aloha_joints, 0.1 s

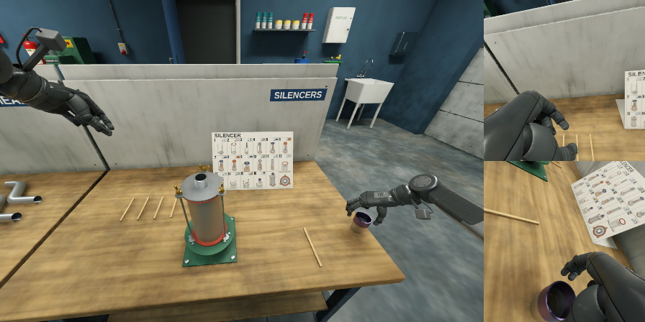R joints 60 67 -63 55 119 -68 -79, 485 -519 77, 1 0 -100, 60 80 1, 74, tips 15 2 125, 24 91 125, 6 91 125, -10 41 66, -21 39 59. L joints 101 57 -61 89 78 -86 59, 555 309 448, 14 -40 -90, -94 -34 0, 11, tips 15 -28 124, 15 -65 125, 6 -44 74, -10 -41 66, -21 -40 59. Torso joints 280. Base. Head -5 31. Camera 107 -9 629, 82 -7 -56, -9 -100 0
[1.770, 0.996, -1.056, 1.560, 1.357, -1.502, 1.024, 0.12, 0.015, -0.028, 0.124, 0.015, -0.065, 0.125, 0.006, -0.044, 0.074, -0.010, -0.041, 0.066, -0.021, -0.040, 0.059, 1.047, 1.175, -1.104, 0.960, 2.084, -1.193, -1.370, 0.77, 0.015, 0.002, 0.125, 0.024, 0.091, 0.125, 0.006, 0.091, 0.125, -0.010, 0.041, 0.066, -0.021, 0.039, 0.059, 0.280, 0.000, 0.000, 0.000, -0.087, 0.547]

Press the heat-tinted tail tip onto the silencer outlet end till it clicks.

[1.770, 0.996, -1.056, 1.560, 1.357, -1.502, 1.024, 0.12, 0.015, -0.028, 0.124, 0.015, -0.065, 0.125, 0.006, -0.044, 0.074, -0.010, -0.041, 0.066, -0.021, -0.040, 0.059, 1.028, 1.161, -1.101, 0.939, 2.089, -1.181, -1.392, 0.78, 0.015, 0.002, 0.125, 0.024, 0.091, 0.125, 0.006, 0.091, 0.125, -0.010, 0.041, 0.066, -0.021, 0.040, 0.060, 0.280, 0.000, 0.000, 0.000, -0.086, 0.547]
